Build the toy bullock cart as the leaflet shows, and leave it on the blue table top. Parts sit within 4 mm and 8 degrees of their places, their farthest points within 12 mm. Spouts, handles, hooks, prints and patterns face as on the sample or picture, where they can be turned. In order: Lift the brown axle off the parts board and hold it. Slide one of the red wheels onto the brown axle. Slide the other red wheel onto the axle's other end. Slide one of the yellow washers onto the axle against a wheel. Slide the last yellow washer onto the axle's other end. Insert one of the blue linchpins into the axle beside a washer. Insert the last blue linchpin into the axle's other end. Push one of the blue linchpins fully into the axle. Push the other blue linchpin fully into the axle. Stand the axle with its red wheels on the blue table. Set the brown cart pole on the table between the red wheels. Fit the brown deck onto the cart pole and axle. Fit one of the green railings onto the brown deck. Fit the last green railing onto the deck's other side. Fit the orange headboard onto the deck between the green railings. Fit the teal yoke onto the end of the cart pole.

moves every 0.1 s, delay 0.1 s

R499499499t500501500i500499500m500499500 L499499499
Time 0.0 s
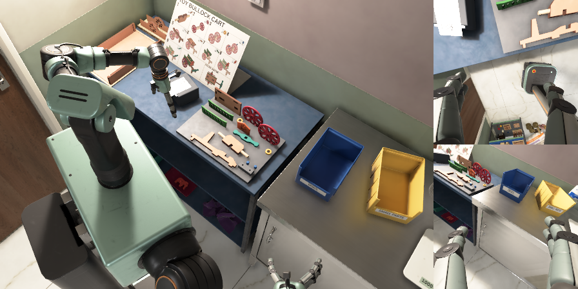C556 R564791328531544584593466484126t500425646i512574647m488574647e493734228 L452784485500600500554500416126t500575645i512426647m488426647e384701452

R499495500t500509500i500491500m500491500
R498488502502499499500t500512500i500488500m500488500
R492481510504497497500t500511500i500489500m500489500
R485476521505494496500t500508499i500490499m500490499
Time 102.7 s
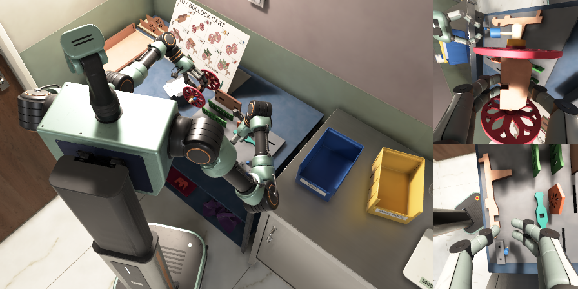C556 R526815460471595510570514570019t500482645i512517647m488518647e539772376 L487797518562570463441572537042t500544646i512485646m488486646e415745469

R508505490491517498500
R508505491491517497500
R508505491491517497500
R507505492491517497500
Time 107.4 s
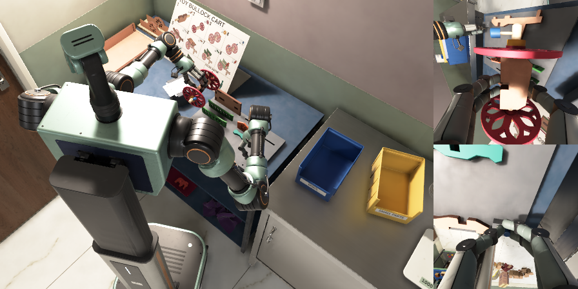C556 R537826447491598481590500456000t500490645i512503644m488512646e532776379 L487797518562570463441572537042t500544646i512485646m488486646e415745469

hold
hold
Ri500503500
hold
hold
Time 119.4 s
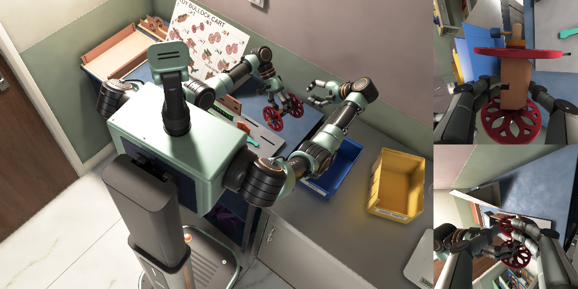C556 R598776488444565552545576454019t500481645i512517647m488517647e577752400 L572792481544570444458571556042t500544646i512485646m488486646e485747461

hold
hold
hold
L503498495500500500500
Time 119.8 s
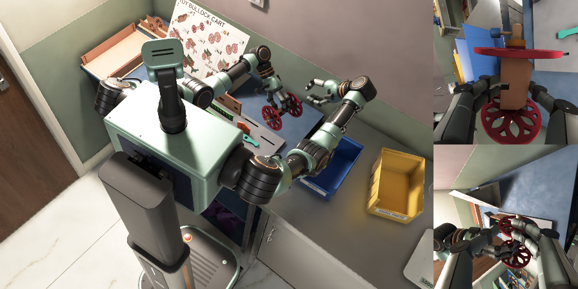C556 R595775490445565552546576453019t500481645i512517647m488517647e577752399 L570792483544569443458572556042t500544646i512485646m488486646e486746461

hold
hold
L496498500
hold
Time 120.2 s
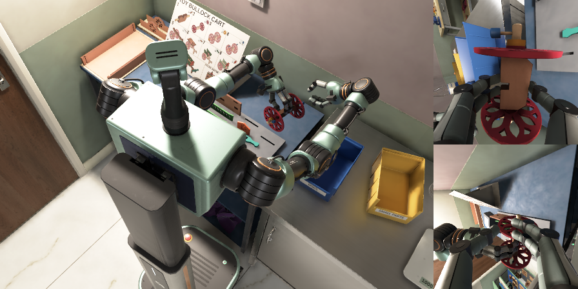C556 R597776488444565552545576453019t500481645i512517647m488517647e578752399 L572792481544570443458572556042t500544646i512485646m488486646e486746461

L497498499
hold
hold
hold
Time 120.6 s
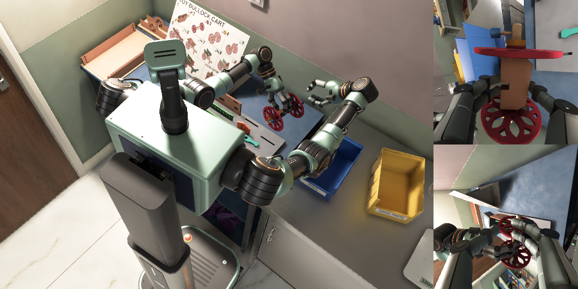C556 R597775489445565552546576453019t500481645i512517647m488517647e578752399 L572792482544569443458572556042t500544646i512485646m488486646e486746461

hold
hold
hold
L497494499499499499500
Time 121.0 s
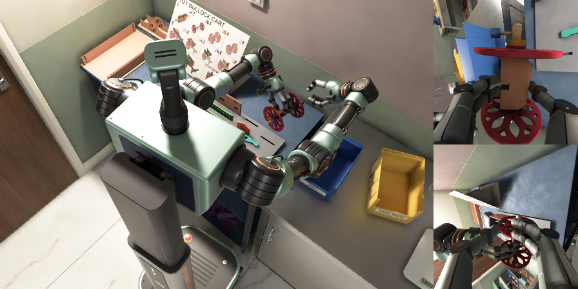C556 R597775489445565552546576453019t500481645i512517647m488517647e578752399 L572792482544569443458572556042t500544646i512485646m488486646e486746461

L494491498498498498500
L485497496495496496500
R497499499 L474505494491494493500
R492503501500497499500 L466515490489492490500
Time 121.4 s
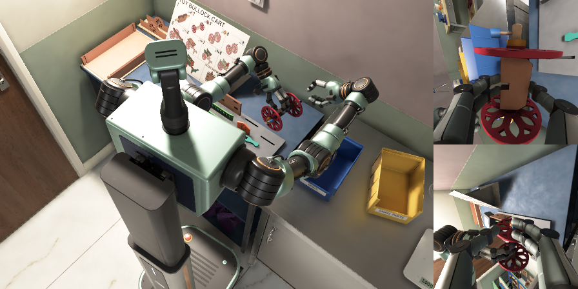C556 R597776489444565552545576453019t500481645i512517647m488517647e578752399 L568791481550564442459577550042t500544646i512485646m488486646e483752459

R485510503500493498500 L464521486488491489500
R475520502501489497500 L467525483488491489500
R466530498501487496500 L471526482489491488500
R462536493501486496500 L476527481489491487500
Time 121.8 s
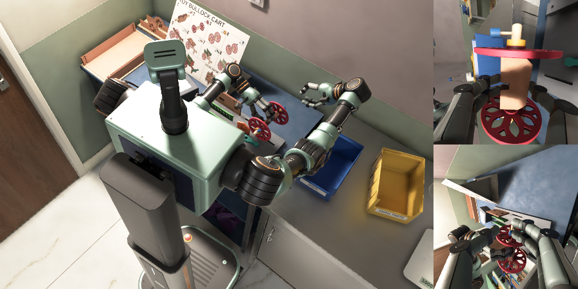C556 R589782490441567545553575460019t500481645i512517647m488517647e575752401 L554800475566545440467589530042t500544646i512485646m488486646e468771449

R462537489501486496500 L480528481490491487500
R463539485500487496500 L483529481490491487500
R464539483500487497500 L486528483490491488500
R466538482501488497500 L491526487492492489500
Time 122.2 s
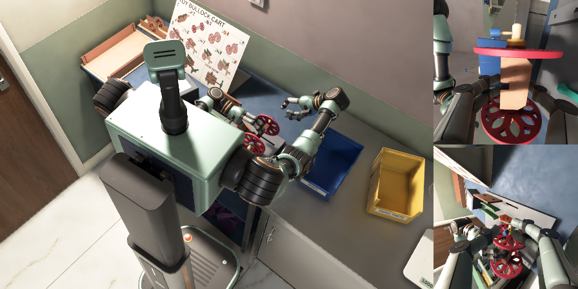C556 R573799484437570533564571472019t500481645i512517647m488517647e565761400 L547812467581522445482598512042t500544645i512485646m488486646e454780438

R470536483501489497500 L495523491494493490500
R481529488500493498500 L497517495496496494500
R491520494500496499500 L498512498498498497500
R497510498 L500508499
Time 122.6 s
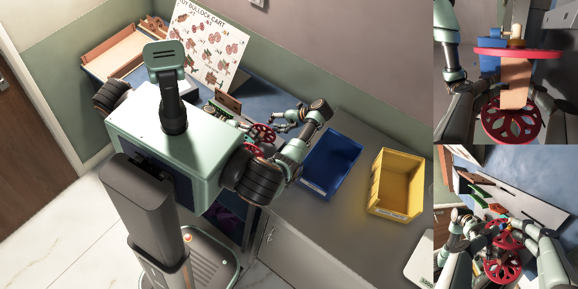C556 R563814479435572525570569482019t500481645i512517647m488517647e557767397 L545821464587507451493600503042t500544645i512485646m488486646e450782435

L500507499
hold
L499500498
hold
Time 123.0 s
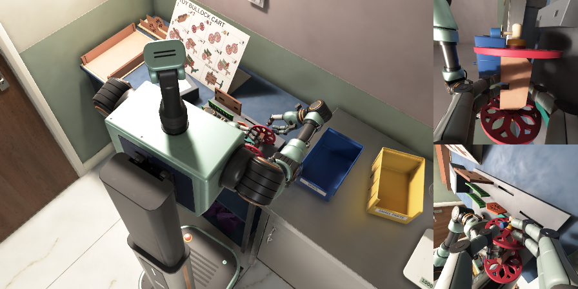C556 R562816479435572524570569483019t500481645i512517647m488517647e557767397 L545823464587506451494600503042t500544645i512485646m488486646e451781437

hold
hold
hold
R501499499 L500499500
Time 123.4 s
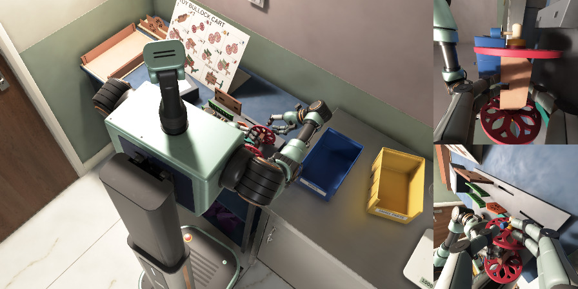C556 R562816479435572524570569483019t500481645i512517647m488517647e557767397 L545824464587507451494600503042t500544645i512485646m488486646e451781437

R501499499 L501499499
hold
hold
L499499500
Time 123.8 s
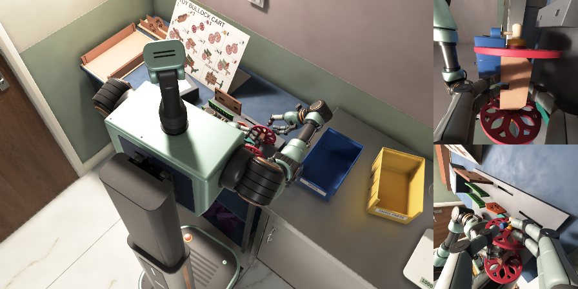C556 R563816478435572524570569482019t500481645i512517647m488517647e557767398 L545824464587507451494600503042t500544645i512485646m488486646e451781437

hold
R498499503
R496498509
R495500512
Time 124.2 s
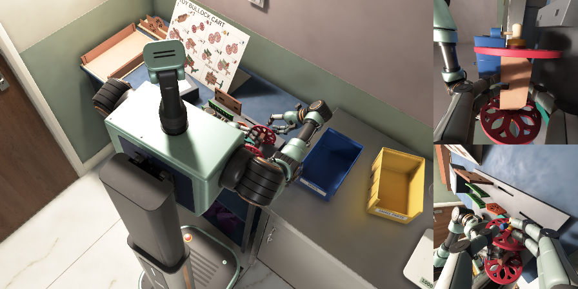C556 R563816480435572524570569483019t500481645i512517647m488517647e557767398 L545824464587507451494600503042t500544645i512485646m488486646e451781437

R495505510
R495509506
R496511502
R496509496
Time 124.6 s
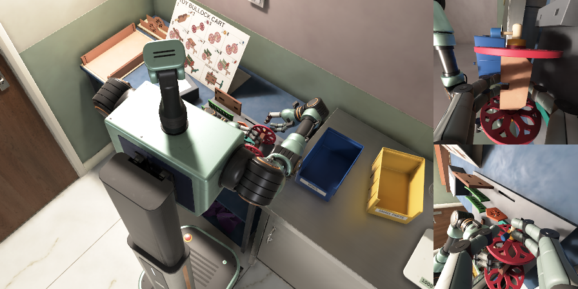C556 R561819484435572524570569482019t500481645i512517647m488517647e557764402 L545824464587507451494600503042t500544645i512485646m488486646e451781437

R493504488
R493500487
hold
R500499501
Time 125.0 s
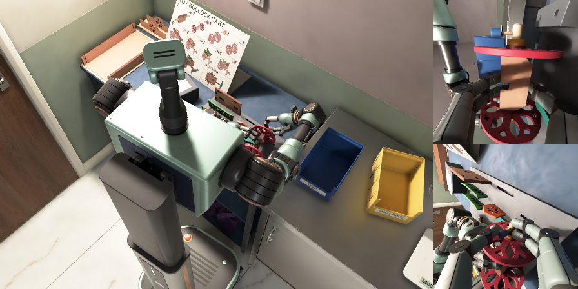C556 R559820480435572525570569483019t500481645i512517647m488518647e555767399 L545824464587507451494600503042t500544645i512485646m488486646e451781437

R504499507
R505498508
hold
R499495499
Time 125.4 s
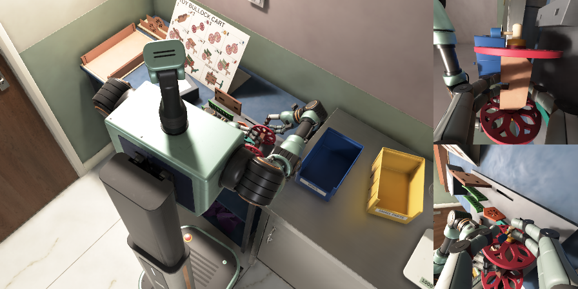C556 R560821483435572524570569483019t500481645i512517647m488518647e557764402 L545824464587507451494600503042t500544646i512485646m488486646e451781437

R499489498
R500487496
R503488494
R505492491
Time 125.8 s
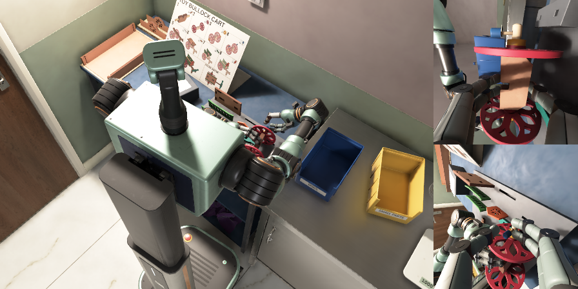C556 R561817482435572524570569482019t500481645i512517647m488518647e556765401 L545824464587507451494600503042t500544645i512485646m488486646e451781437

R506496489
R504500490
R502500495
hold
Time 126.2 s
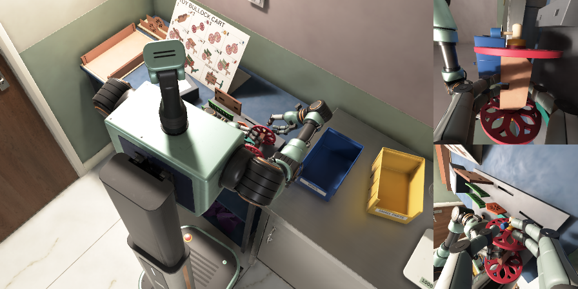C556 R563816478435572524570569482019t500481645i512517647m488518647e557767398 L545824464587507451494600503042t500544646i512485646m488486646e451781437

hold
R498503500
R497508499
R497510499
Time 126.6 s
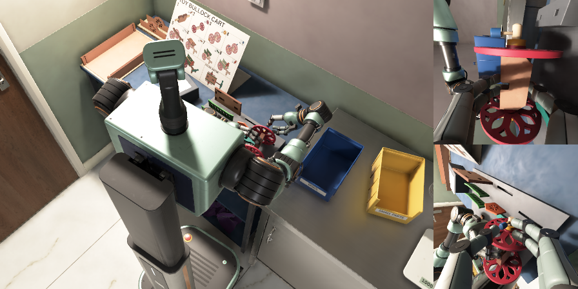C556 R563817479435572524570569482019t500481645i512517647m488518647e557767398 L545824464587507451494600503042t500544645i512485646m488486646e451781437

R498509498
R499509499
R500510498
R500510498t500502500
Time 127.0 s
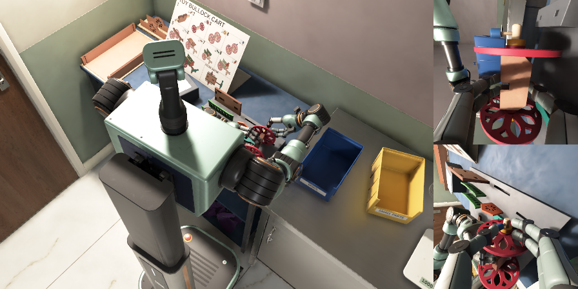C556 R562821479435572525570570483021t500480645i512517647m488518647e557767398 L545824464587507451494600503042t500544645i512485646m488486646e451781437

R500509498t500503500
R499505499
Rt500505500
R499503498t500506499
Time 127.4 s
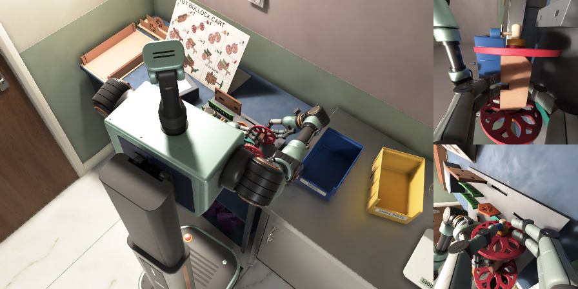C556 R562823479435571525570570483022t500478646i512517647m488518647e558766398 L545823464587507451494600503042t500544645i512485646m488486646e451781437

hold
R499502498t500507498
R499495498t500508498
R499487499500500499500
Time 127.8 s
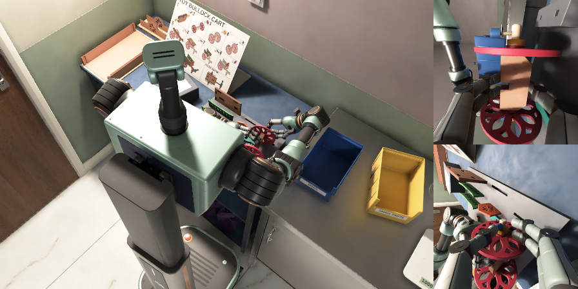C556 R562823479435571525570570483021t500479646i512517647m488518647e558766399 L545824464587507451494600503042t500544645i512485646m488486646e451781437

R499479500501500499500
R499475500503500499500t500499500
R499472501507501496500t500496501
R499472501510502493500
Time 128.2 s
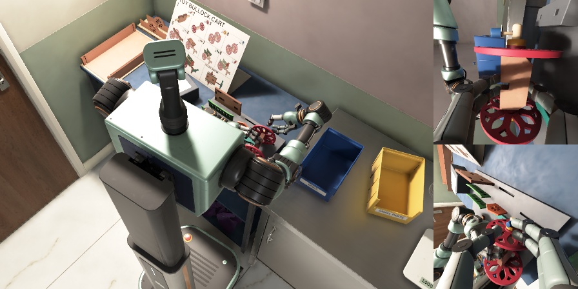C556 R562814479436572527571569485016t500485645i512517647m488518647e556768397 L545824464587507451494600503042t500544645i512485646m488486646e451781437

R497472500509508493500
R495474496505513496500 L499499499501500499500
R488481481503515498500
R482489466503515499500
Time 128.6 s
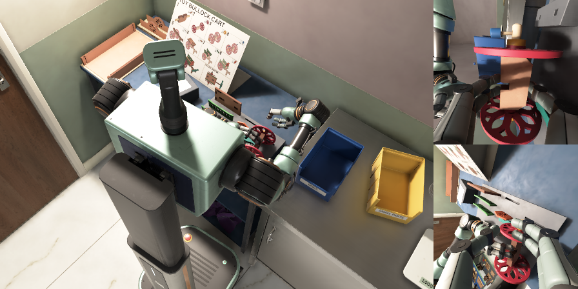C556 R561803478448574543575564482019t500482646i512517647m488518647e550775389 L545824464587506451495600504042t500544645i512485646m488486646e451781437

R477493456502515500500 L500499499501500499500
R475493451500515502500
R474495452498514504500 L500499499501500500500
R475500454496514505500 L499499500501500500500
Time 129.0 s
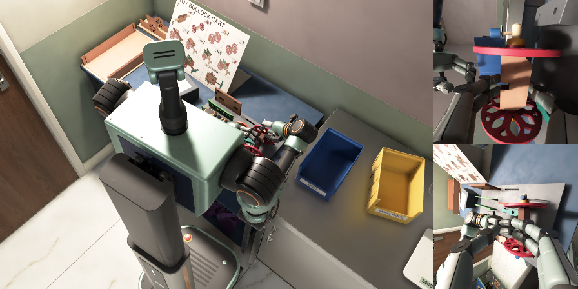C556 R552800460458573555568565466019t500482646i512517647m488518647e536785368 L545824464587506451496600505042t500544645i512485646m488486646e451781438

R477507458493514507500 L499500500502500499500
R481513466491513509500 L499500500
R487520477489511510500
R491527487489509510500 L500500500
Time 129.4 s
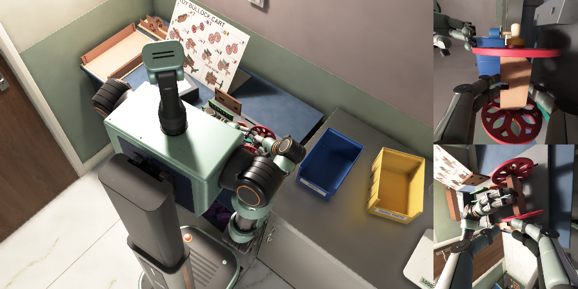C556 R542806442461575554549566444019t500482646i512517647m488518647e522786349 L545824464587506451497600506042t500544646i512485646m488486646e451781438

R495526495491506508500
R497521498495502504500
R499512500498501501500
hold
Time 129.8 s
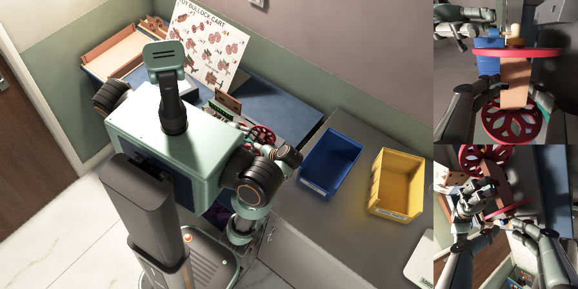C556 R541815441458576550541564436019t500482646i512517647m488518647e521785348 L545824464587506451496600506042t500544645i512485646m488486646e452781438

R499499499500500500500
hold
R500500499
R499503500
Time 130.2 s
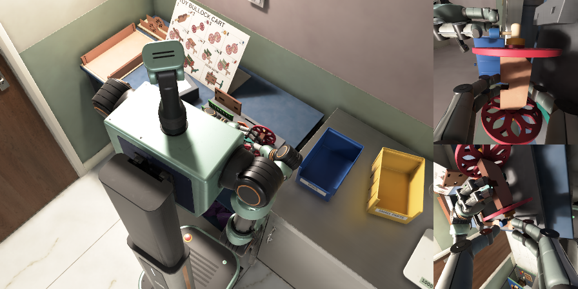C556 R541815441458576550541564435019t500482646i512517647m488518647e521785348 L545824464587506451496600506042t500544646i512485646m488486646e452781438

R497507501
R497510501
R499510499
R500509498
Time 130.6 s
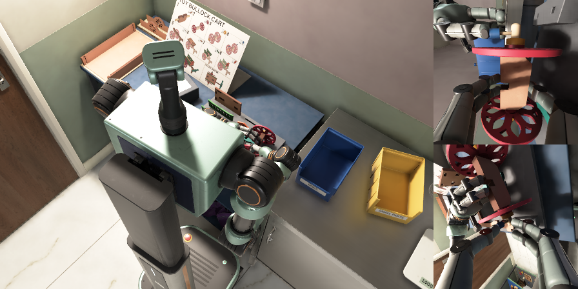C556 R540818442458576550541565435019t500481646i512517647m488518647e520785348 L545824464587506451496600506042t500544646i512485646m488486646e452781438

R500511497
R500511498
R500510499
R500507499t500502499
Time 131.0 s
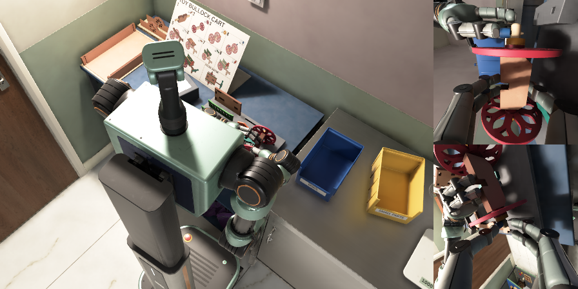C556 R540822441458576550541565436020t500480646i512517647m488518647e520785347 L545824464587506451496600506042t500544645i512485646m488486646e452781438

hold
Rt500504499
hold
R499503500
R499498500t500505499
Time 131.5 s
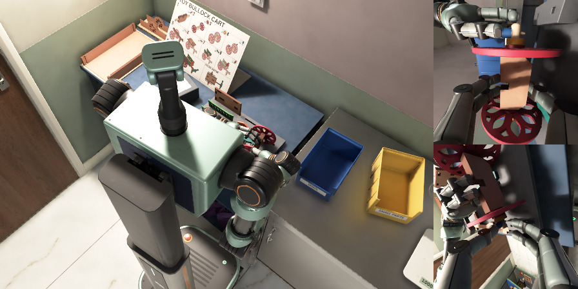C556 R540823441458576550541565436021t500479646i512517647m488518647e520785346 L545824464587506451496600506042t500544646i512485646m488486646e452781438

R500490500498500500500t500506499
R501481501
R501475502499500501500t500501500
R504468503500500500500t500498501
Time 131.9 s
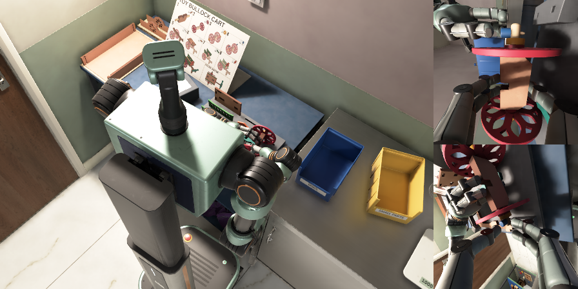C556 R541817441458576549540564435016t500484645i512517647m488518647e521785348 L545824464587506451496600506042t500544646i512485646m488486646e452781438

R509461506
R519460512501499497500 L500501499500500500500
R528464518502499495500t500499500 L500501499499499500500
R534468522504498494500
